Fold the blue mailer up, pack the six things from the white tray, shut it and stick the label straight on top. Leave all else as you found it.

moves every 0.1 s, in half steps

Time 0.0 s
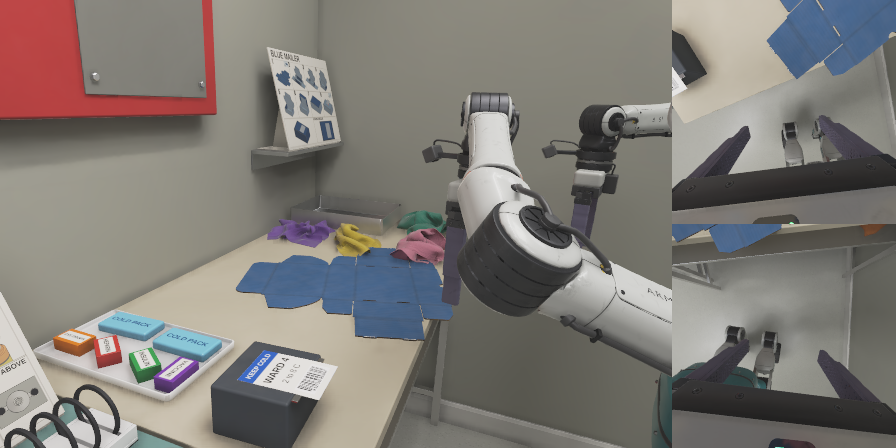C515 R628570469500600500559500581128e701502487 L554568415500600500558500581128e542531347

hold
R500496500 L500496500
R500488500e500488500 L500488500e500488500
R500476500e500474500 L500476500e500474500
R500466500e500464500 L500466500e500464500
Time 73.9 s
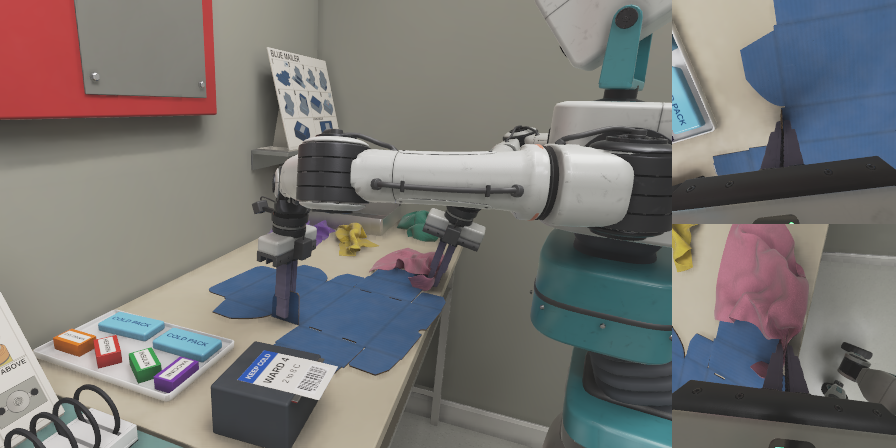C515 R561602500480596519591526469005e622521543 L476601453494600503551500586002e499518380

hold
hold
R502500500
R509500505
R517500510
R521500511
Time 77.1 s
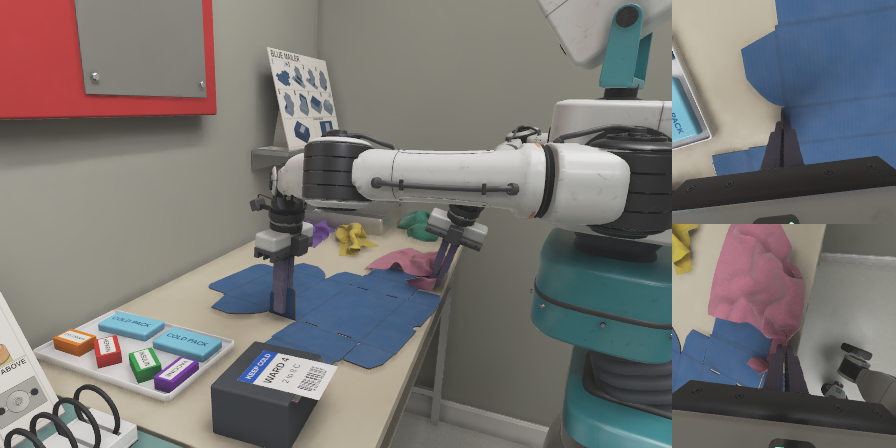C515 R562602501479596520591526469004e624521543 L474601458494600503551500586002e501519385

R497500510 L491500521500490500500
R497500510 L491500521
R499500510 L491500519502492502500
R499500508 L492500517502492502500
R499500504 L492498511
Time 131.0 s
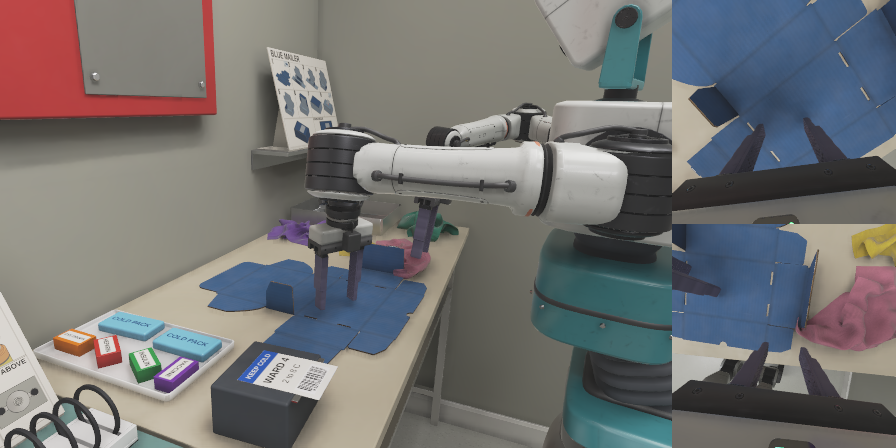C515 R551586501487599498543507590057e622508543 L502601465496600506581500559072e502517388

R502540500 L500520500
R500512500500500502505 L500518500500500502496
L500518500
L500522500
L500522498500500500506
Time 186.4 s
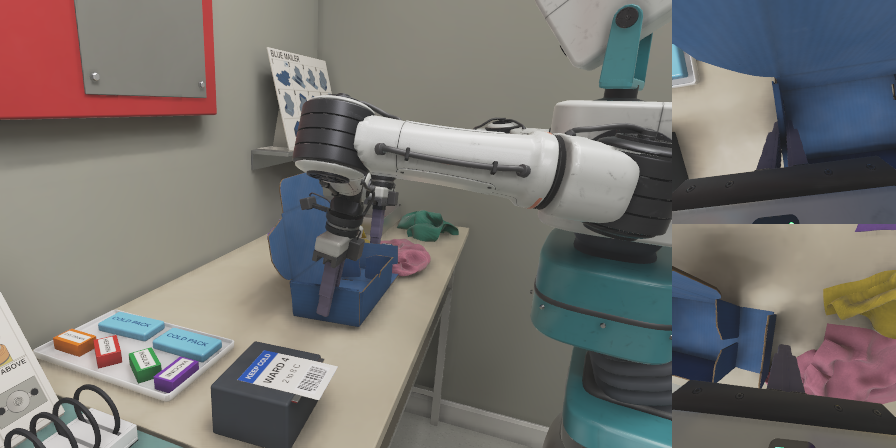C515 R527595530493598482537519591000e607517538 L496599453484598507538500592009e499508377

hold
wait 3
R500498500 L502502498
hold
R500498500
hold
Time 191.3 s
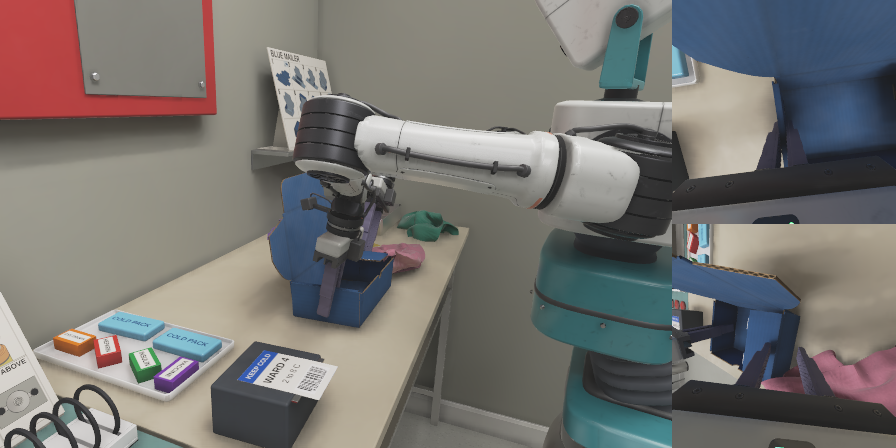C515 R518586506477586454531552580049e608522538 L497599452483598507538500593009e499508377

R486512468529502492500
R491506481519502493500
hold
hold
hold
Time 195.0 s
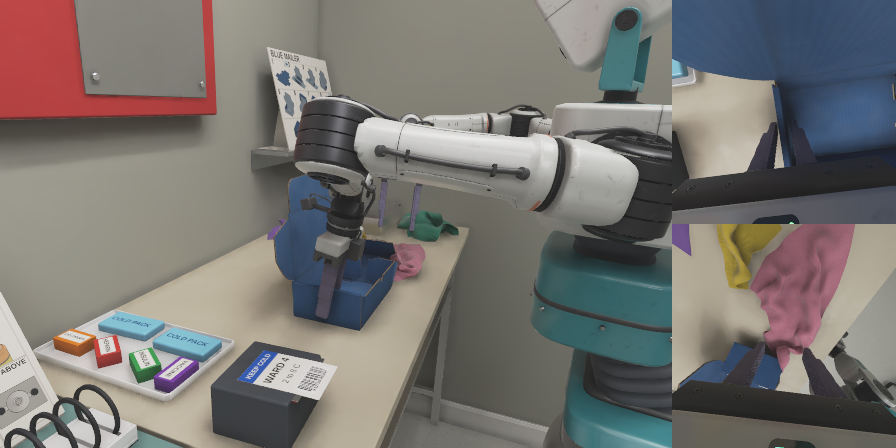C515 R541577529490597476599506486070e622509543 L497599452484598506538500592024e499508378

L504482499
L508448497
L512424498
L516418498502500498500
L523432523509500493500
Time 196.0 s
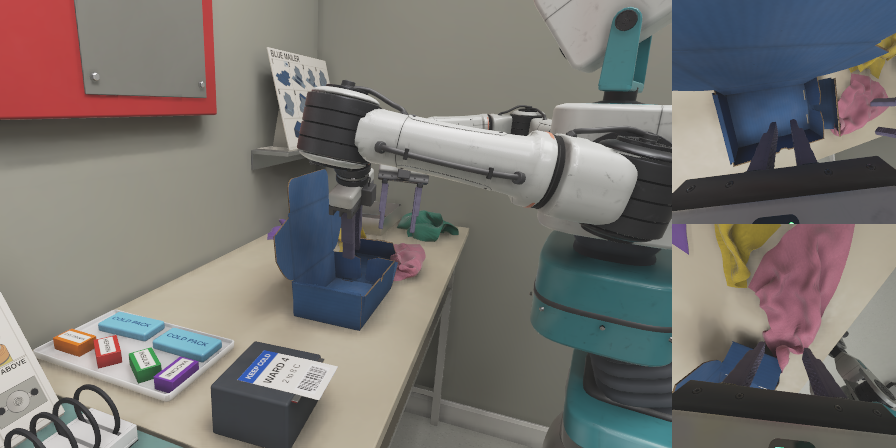C515 R541578527490597476599507485072e623509543 L511575479506594535537466586024e500505380

R509542461498506498512 L546482607534504474500
R507546463498506498500 L544480607534502474500
R504544472 L538492594529502480500
R500540482500502500500 L530516575520502489500
R498538488 L525534556511500493500
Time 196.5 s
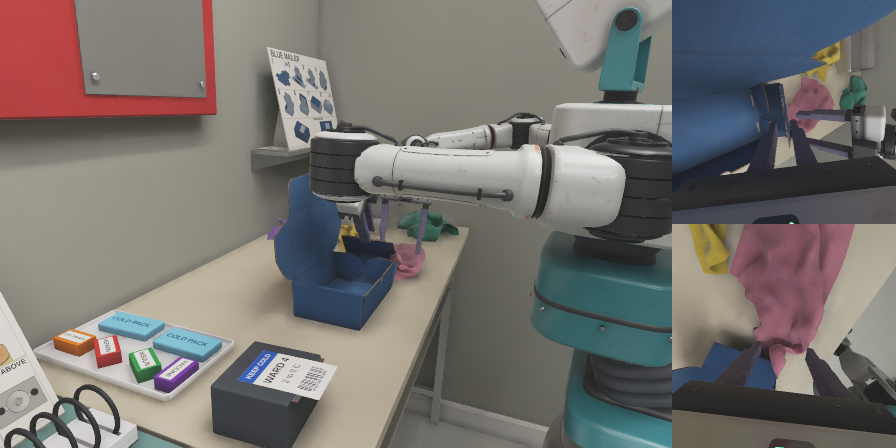C515 R542590520490597476598505481082e623513543 L521574504523580555531440574024e502517391

R497538490 L519542541
R495538489 L513546534502500500500
R495540489 L514546532
R497530494500500500460 L512540528
R500514498500500500460 L507528519
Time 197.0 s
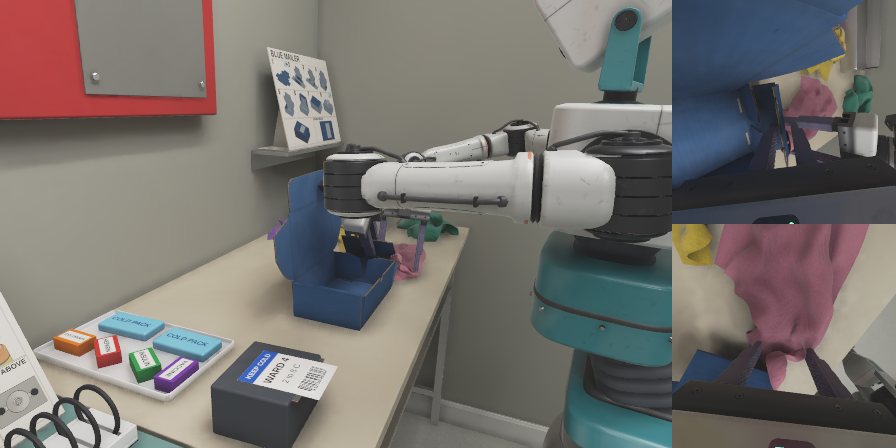C515 R542600517491597476598505481082e621518543 L525585512523580556530439574024e507524400

R500502500500500500460 L504520513
R500498500500500500460 L505518511
R498498500500500500460 L503514508500500500476
R498500500500500502490
R500500500500500500490 L502500502
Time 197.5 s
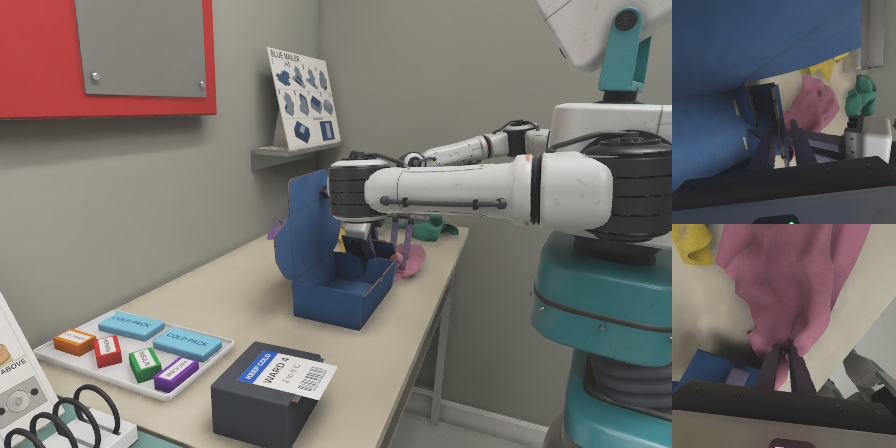C515 R541600517490597476598505481019e621518543 L526589515524579556530439573024e509527403

R502500500500500500491
R500500500500500500491
R500500500500500500490
R500500500500500500490
R500500500500500500495
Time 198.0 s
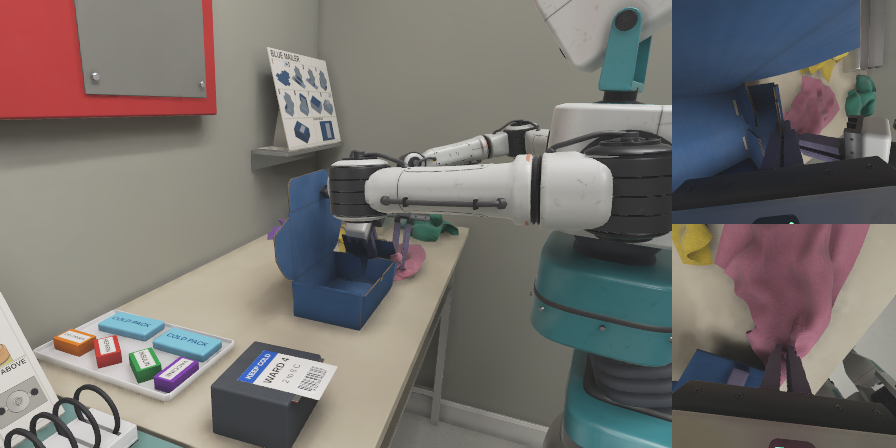C515 R541600517490597476598505481009e621518543 L526589515523579556530439573002e509527403

R500500500500500500495
R500500500500500500493
hold
R500500500500500500495
hold
hold
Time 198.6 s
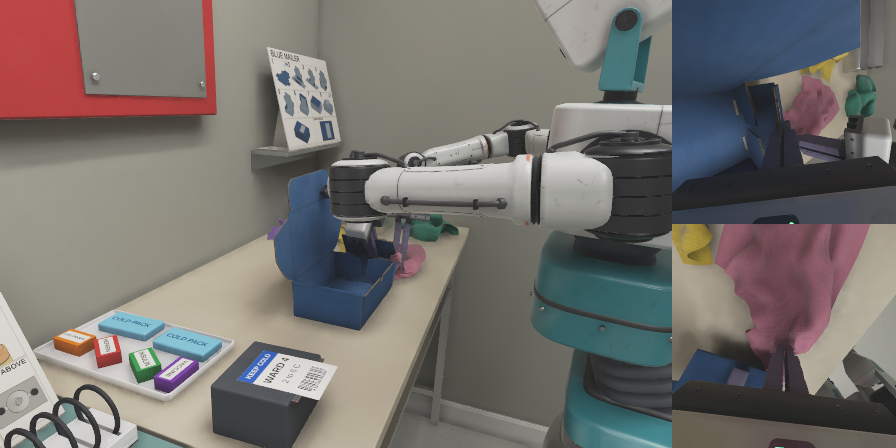C515 R541600517490597476598505481005e621518543 L526589515523579556530439573002e509527403

hold
hold
hold
hold
R507498495497490504500
R516496490497478510500
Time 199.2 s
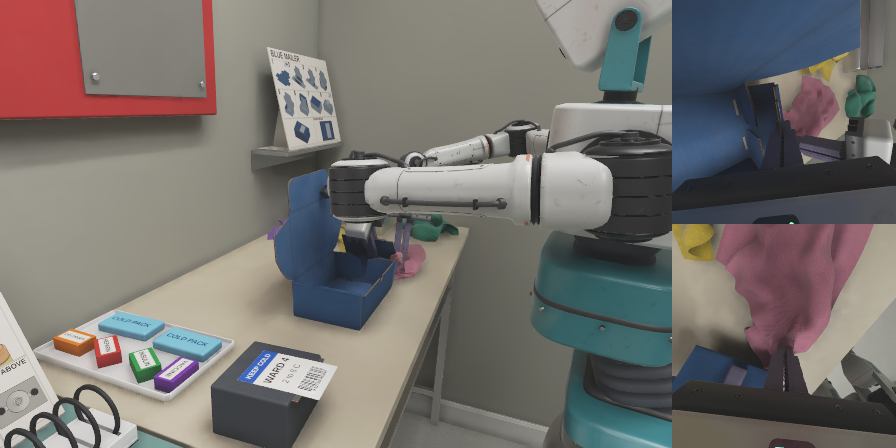C515 R542599516489596474599507487003e622518543 L526589515523579556530439573002e509527403

R520498485499470510500e524496505
R521500483503466510500
R519500482503466508500
R517500480503466508500
R517502478505464509500
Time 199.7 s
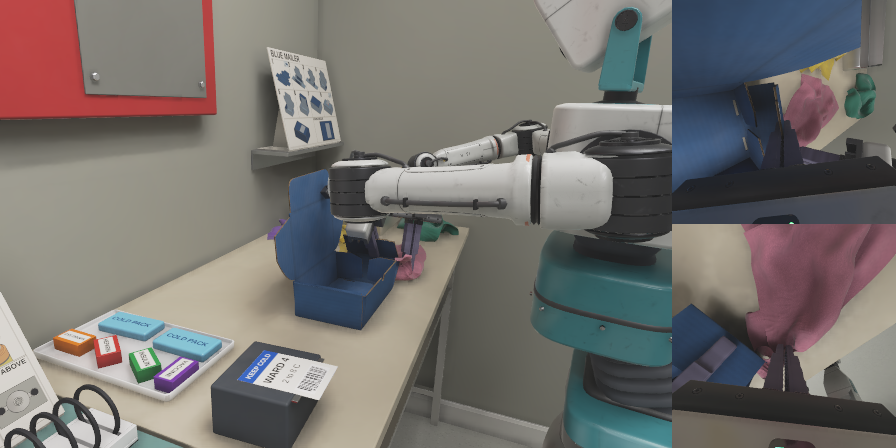C515 R547599512488596473597517518004e627518544 L527589515525579556530439573002e509527403

R515502476505464509500
R514502474503464508500
R514502472501462508500
R516502472501460506500
R513500480503464506500
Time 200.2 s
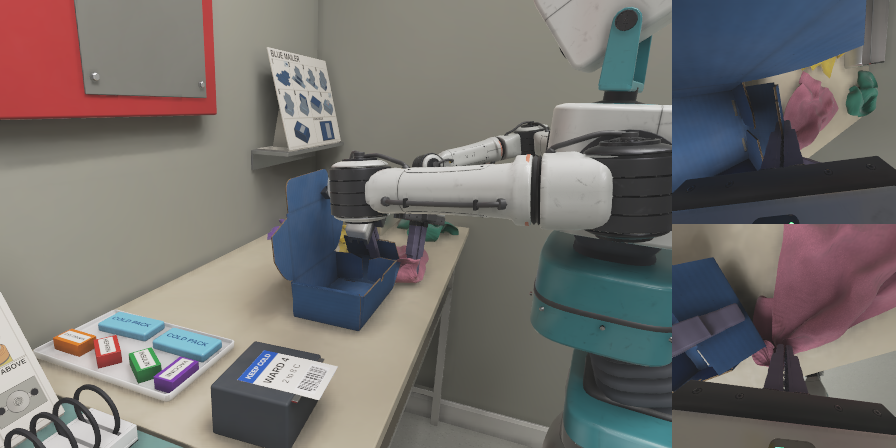C515 R549599507488596474584524549003e628519544 L527589514526580554531440574002e509527403

R515502480503468506500
R517502482501474506500
R516502484498484502500
hold
R512504486499494496500
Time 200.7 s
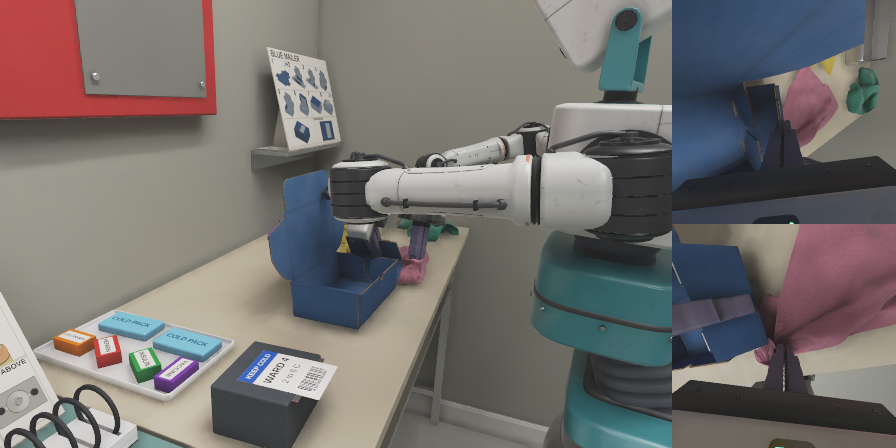C515 R550599506487596474576527560004e630519544 L528590514527580554531440574003e509527403

hold
hold
hold
R516504486
R518504486
R520504487
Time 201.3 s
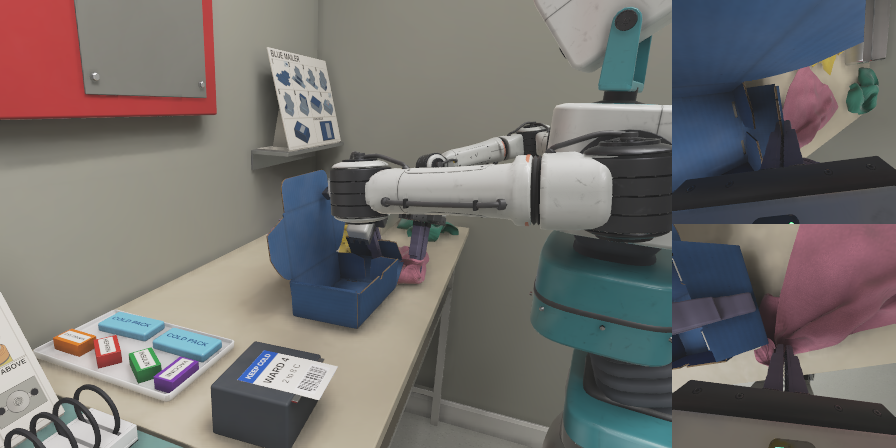C515 R551599506487596474575526560004e630519544 L529590514527580554531440574002e509527403

R522504485
R522506485
R522506487
R524506487
R524506485
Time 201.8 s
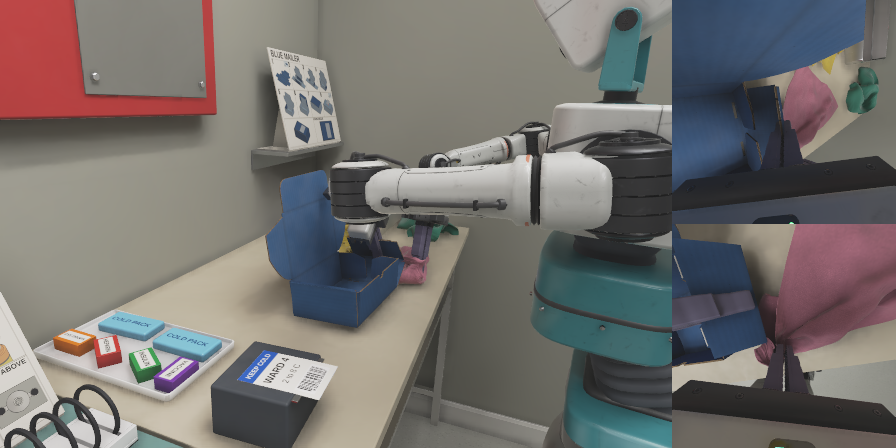C515 R552598506486596474575527560004e632519545 L529590514527580554531440574002e509527403

hold
R516506488
hold
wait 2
R518506488
R522506487
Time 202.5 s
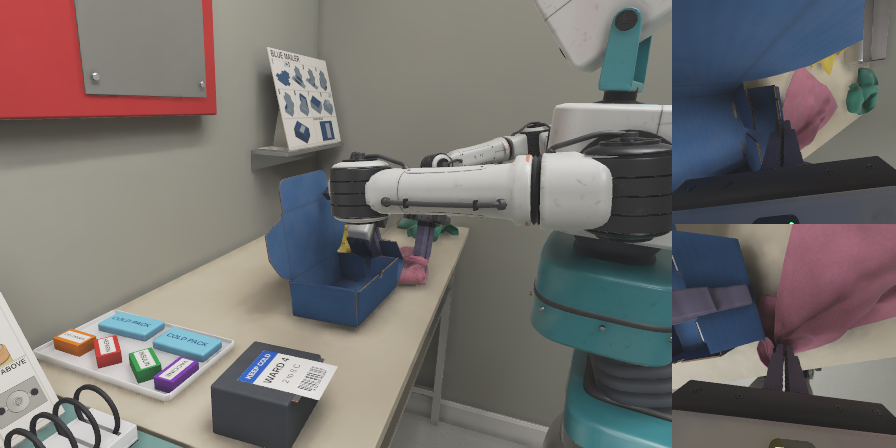C515 R553598506487596474575527560004e633519545 L529590514527580554531440574002e509527403

R524506487e508494501
R526506487
R513500496
R508500497
R506500499
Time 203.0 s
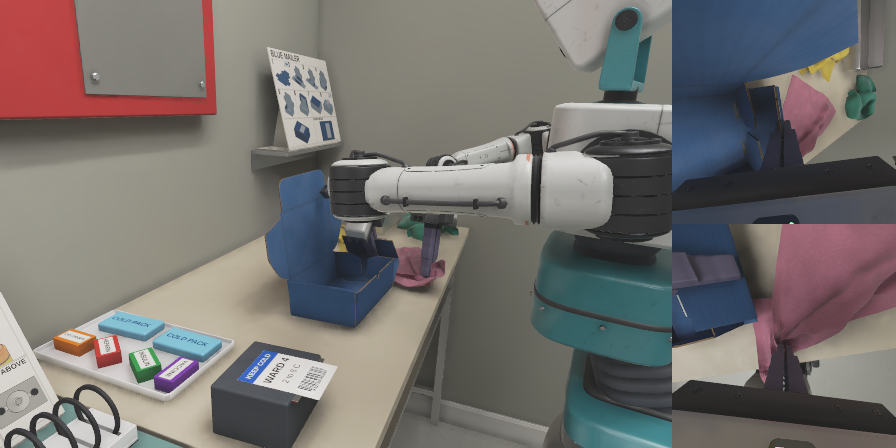C515 R558599503489596473575526561003e635518545 L526589515523579556530439573002e509527403

R506500499
hold
hold
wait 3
R510476528504508501500
R521450555506514499500
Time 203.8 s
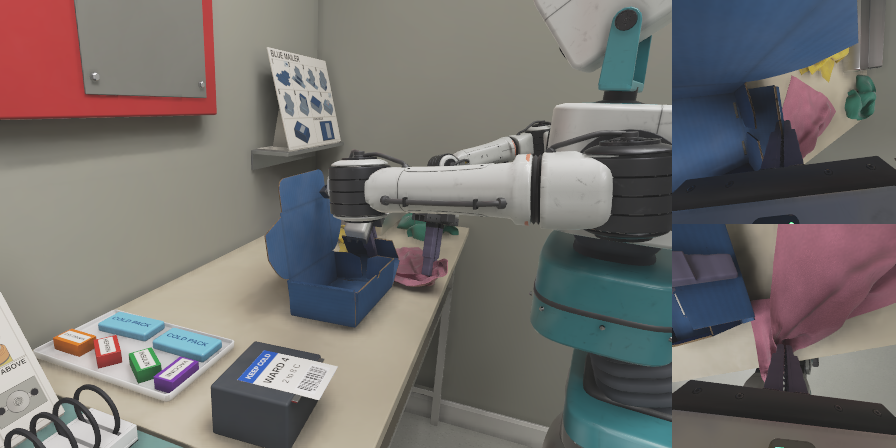C515 R559597506488596475576525560003e638517545 L526589515523579556530439573002e509527403

R524438562506516499500
R522440562508518499500 L500500500500500500522
R520440563508518497500
R519438567507520495500 L499496496
R517436569507522493500 L492476483
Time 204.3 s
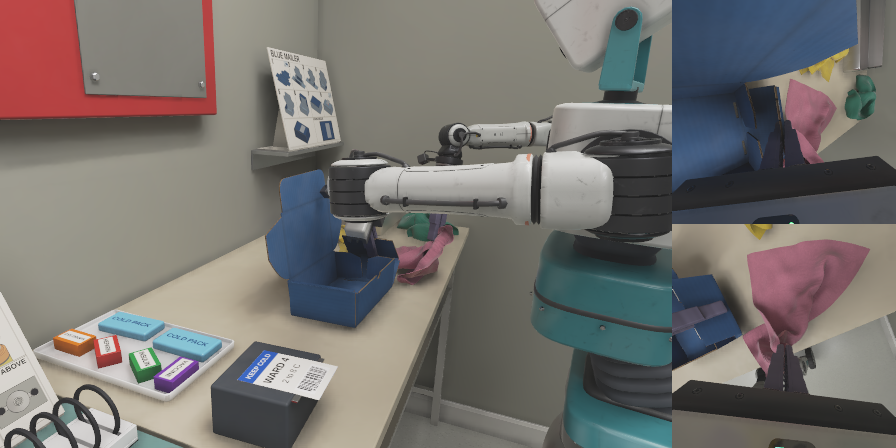C515 R565580524486598483586520547003e649513544 L526589515523579556531439573015e508526402

R514436571507524493500 L486454468e478466467
R514436571507524493500 L481444461
R514434571507524495500e498476498 L482446457498500500500
R512436570507524493500 L477454446494500503500
R513436568507524493500 L469466431486500510500
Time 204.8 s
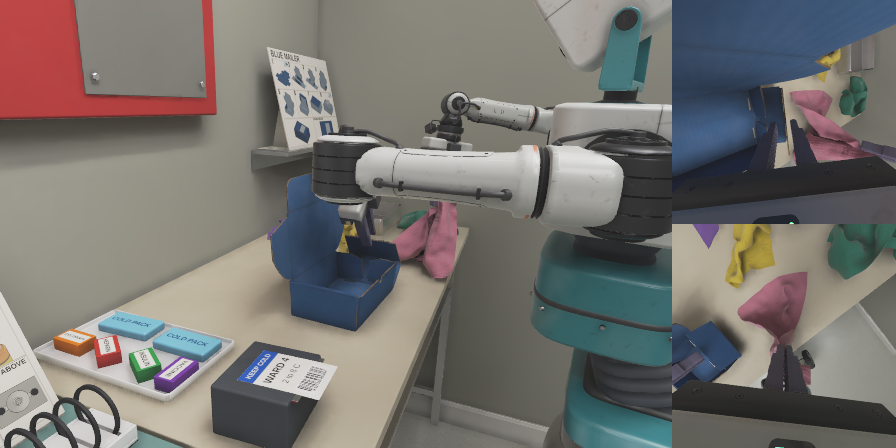C515 R569562544489599492595513527003e650508543 L521575503522581555531441575024e503517391

R516438563505522495500 L459488416477498517504
R518438559503522496500 L453508405471498520500
R519440555500522498500 L451514400469496522500
R517442549500522498500 L449514398468496524503
R518442547500520498500 L450514396468498526500e500458472
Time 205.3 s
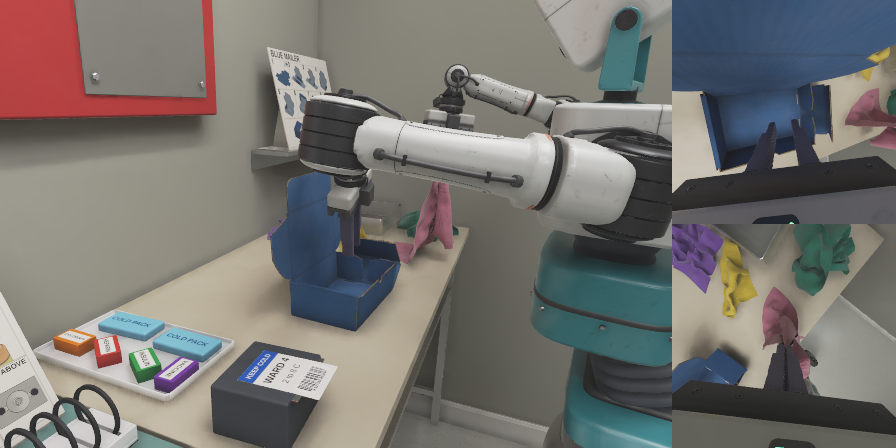C515 R573544560491599495599510506003e647503543 L509575477504594533537468587028e500506380

R518446545500518498500 L450512396466498524500e503458476
R510466528500512498500 L449510398466496524500e503470480
L453510405469496522500e502476482
R500500500 L472508440480498513500
L489502480
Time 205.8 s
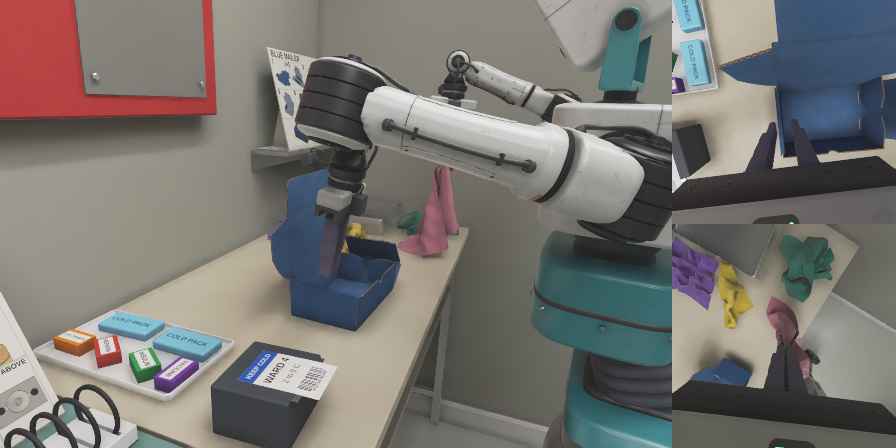C515 R575537566491600496600508497003e645500543 L497578453485598508538498592027e501498374

hold
hold
hold
hold
hold
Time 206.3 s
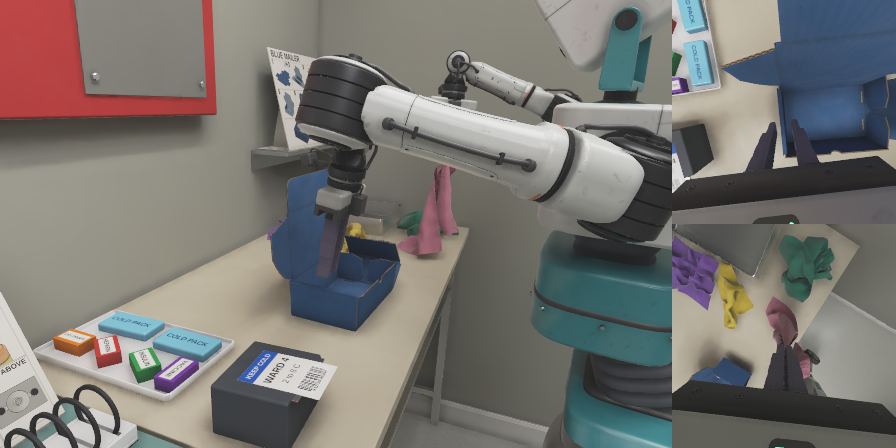C515 R576537566491600496600509497003e645500543 L497578452484599507538500592027e501498374

hold
hold
hold
hold
hold
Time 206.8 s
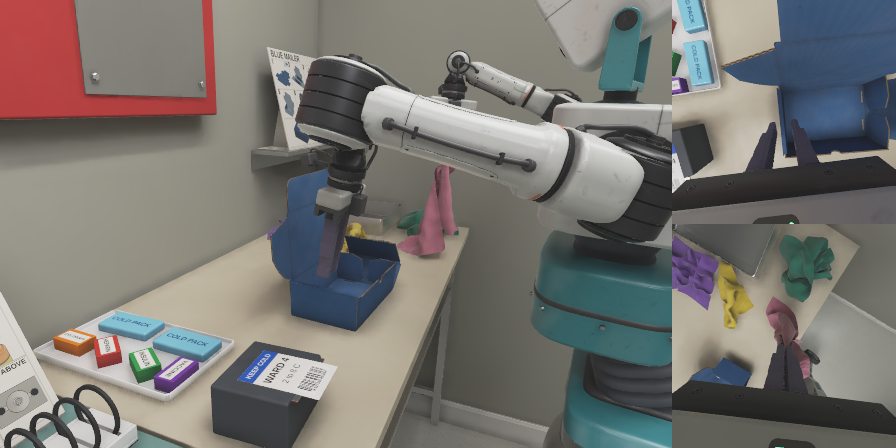C515 R576537566491600496600509497003e645500543 L497578453484599507538500592027e501498374

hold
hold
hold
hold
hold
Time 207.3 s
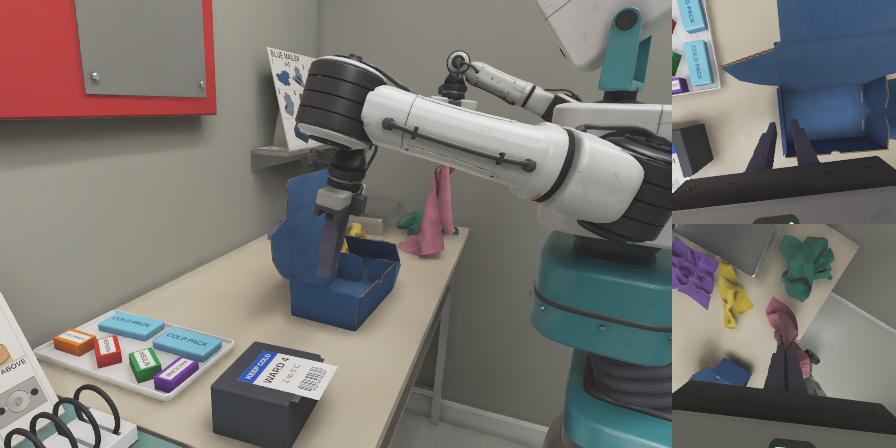C515 R576537566491600496600509497003e645500543 L497578453484599507538500592027e501498374

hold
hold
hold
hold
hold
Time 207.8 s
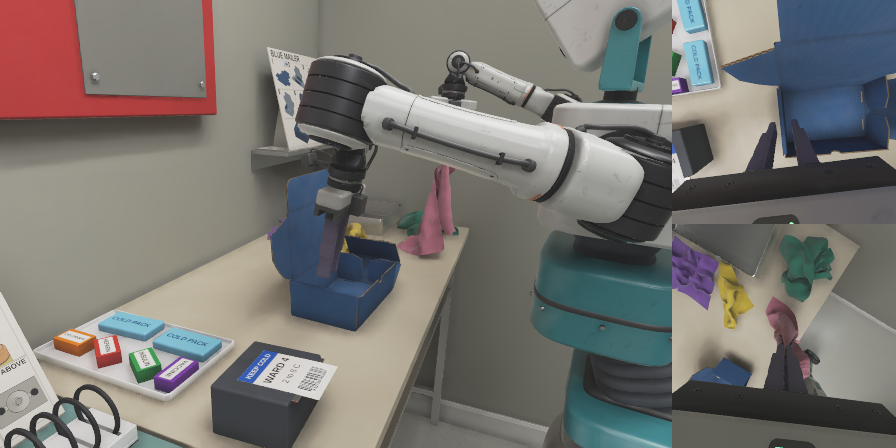C515 R576537566491600496600509497003e645500543 L497578453484599507538500592027e501498374

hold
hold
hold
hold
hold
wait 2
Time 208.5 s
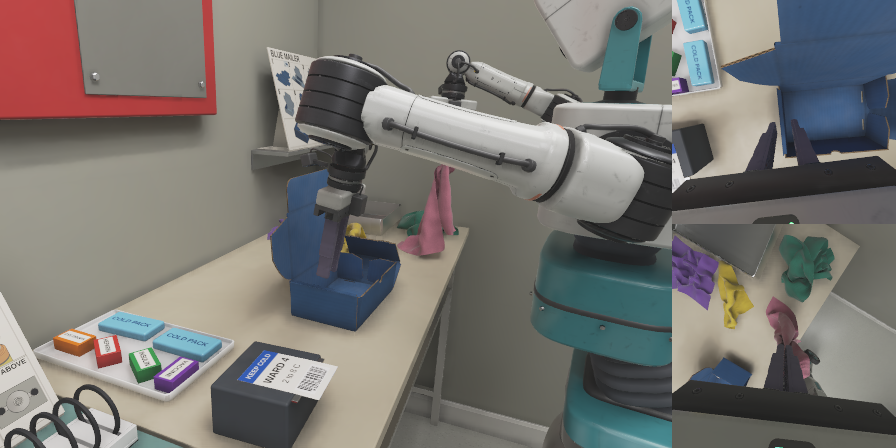C515 R576537566491600496600509497003e645500543 L497578453484599507538500592027e501498374

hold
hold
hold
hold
R492530499500504500500 L500522498500502502500
R484562496500508500500 L500542498
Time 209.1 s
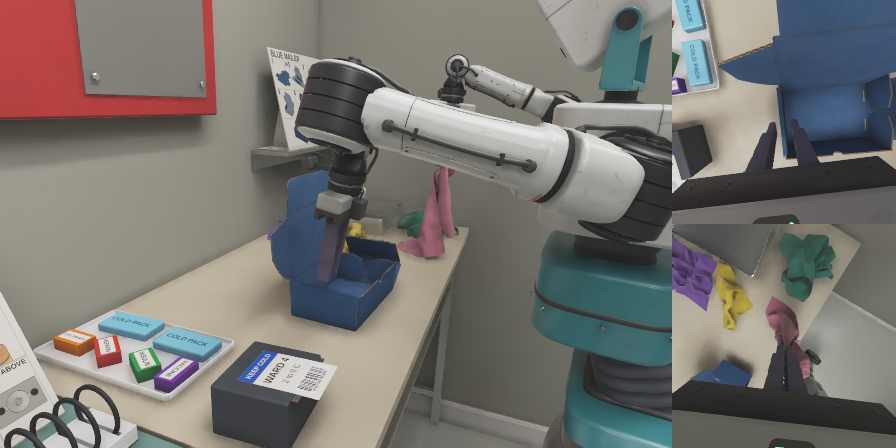C515 R574541565492600496600508495003e645501543 L497581452484598507539500592027e501499374

R482574496500508500500 L498550500500502500500
R482572498498506502500e508514501 L498548500500504500500
R482570496498506502500e502514502 L498546498500504500500
R481566493500508500500e495516503 L498546498500504500503
R477564491500508500500 L498548498
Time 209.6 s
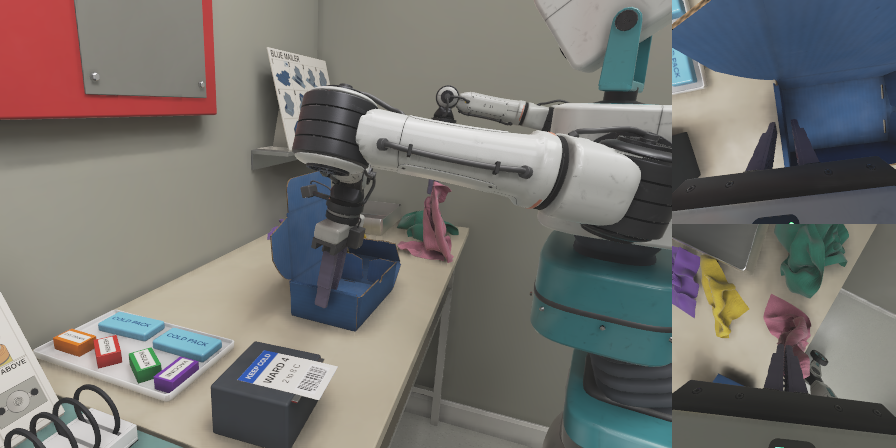C515 R570559564492600496599508489003e646506544 L497593452484598507541500591027e500505376

R475560489500506502500 L500544500500502500488
R473556488500506500500 L498526500
R473554488500506500500 L498508500500500500480
R472554486500506500500
R472552486500506502500
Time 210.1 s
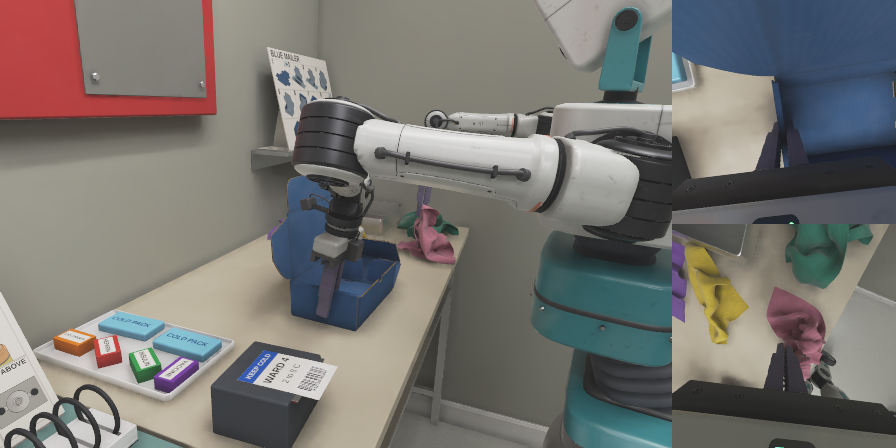C515 R562577560492600496598508483003e641510544 L496599452484599507542500591011e499509376

R474550486500506502500 L500500500500500500497
R474548486 L502500500
R476542487500502500500
R477538489 L500500500
R479536489500502500500
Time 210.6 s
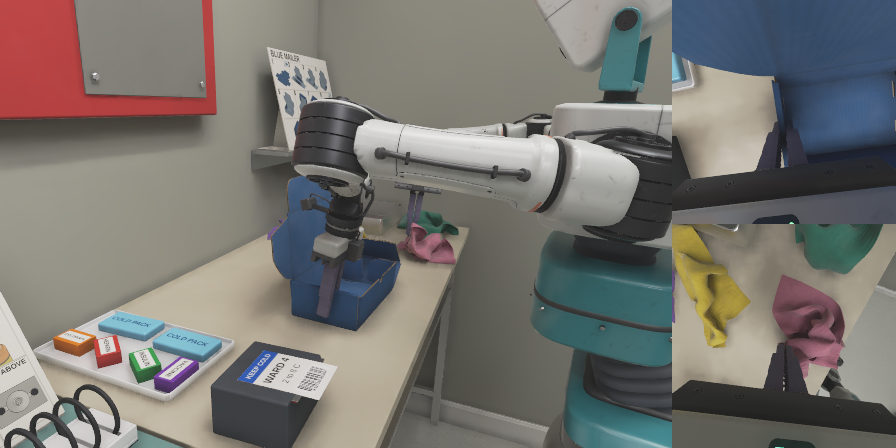C515 R555589556491600496598508480003e635514545 L496599452484599507542500591009e499509376

R481534489
R481534489e478504499
R481532491500500500540
R487518494500500502540
R496506497500500502540
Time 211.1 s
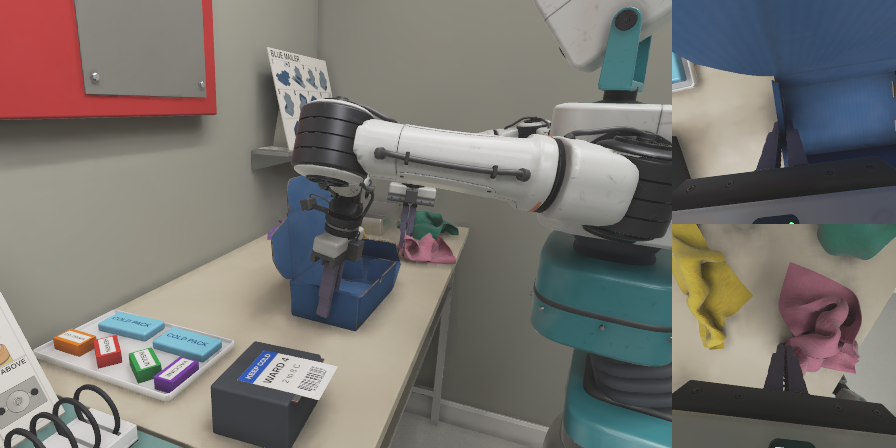C515 R551596554491600496598508480003e630516544 L496599452484599507542500591009e499509376

R500500500500500500540
R500500500500500500529
R500500500
R500496500
R500476500502494500500
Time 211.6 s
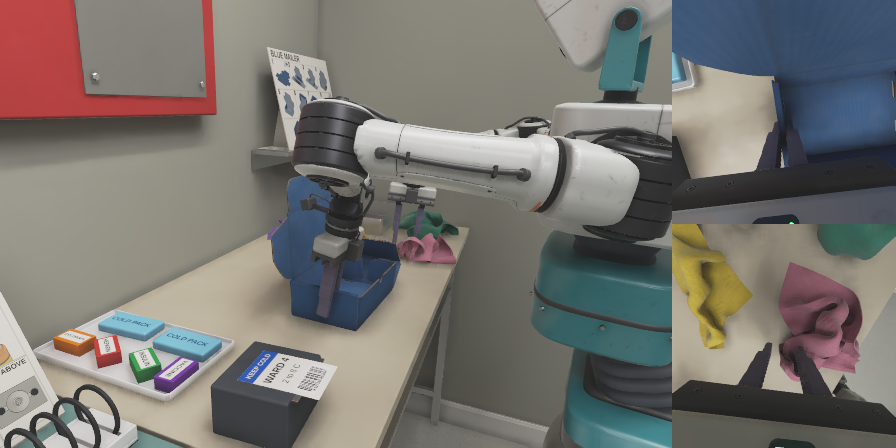C515 R551596554491600496598508481044e630516544 L496599452484599507542500591009e499509376

R500456500502488500500
R500450500502484500500
R500450500500484500500
R500450500500486500500
R500452500502488500500
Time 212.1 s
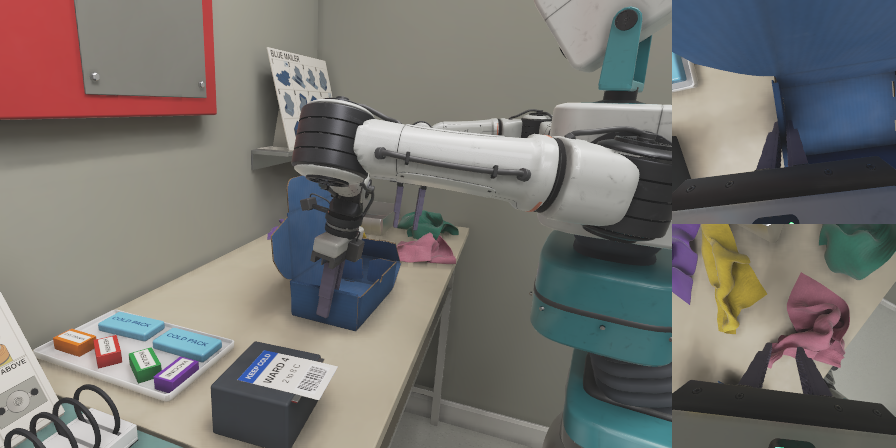C515 R551582554491600496599509495044e631512544 L496599452484599507542500591009e499509376

R502472500500492500500
hold
hold
hold
hold
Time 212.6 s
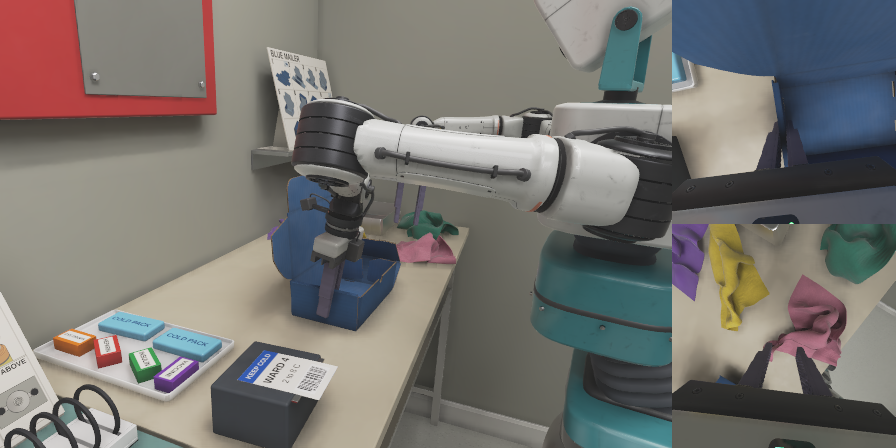C515 R551579554491599496600509497044e631511544 L496599452484599507542500591009e499509376

R500500500
hold
hold
hold
hold
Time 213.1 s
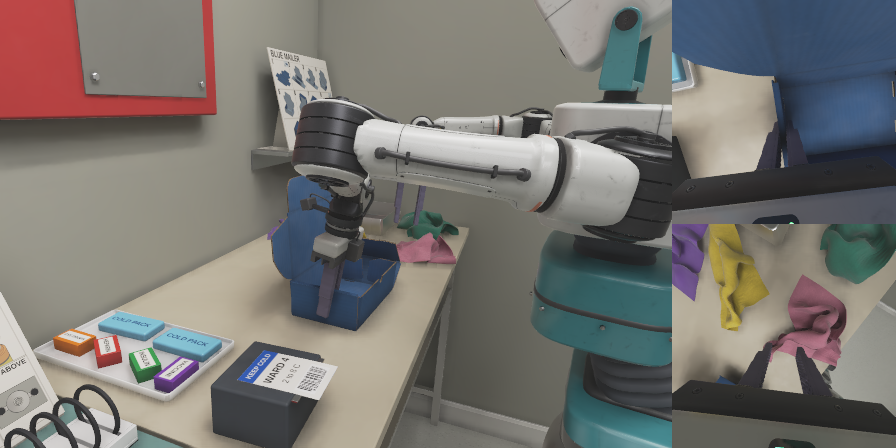C515 R551579554491599496600509497044e631511544 L496599452484599507542500591009e499509376

hold
R479512479499464506503
R459522458496430514495
R454526451494420515500
R454526453496420516493e464514497
